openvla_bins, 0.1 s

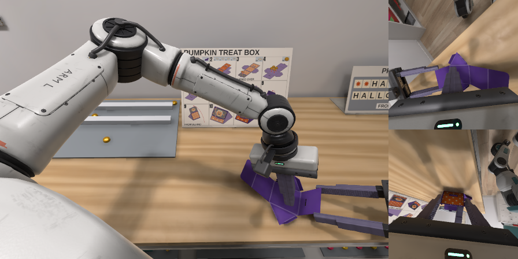R 328 190 465, -71 15 69, -50 59 -64, 75. L 245 179 464, 36 81 47, -79 0 61, 0. Base. Head 31 43. Camera 500, 0 -73 -68

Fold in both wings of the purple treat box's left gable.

128 128 128 128 128 128 140 126 125 122 132 123 133 0 128 128 128 128 128
